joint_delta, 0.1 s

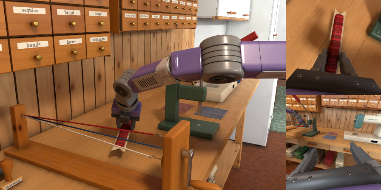R joints 57 46 8 108 64 74 2, 418 -275 154, 55 83 -7, 82 -52 25, 94. L joints 78 67 57 56 139 -45 -68, 479 626 53, 55 -9 -83, -36 -93 -13, 39. Torso joints 213. Camera -418 837 417, 92 -28 -26, -29 -96 0

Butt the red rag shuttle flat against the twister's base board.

R500499500501500500500500 L502515519466521435377490
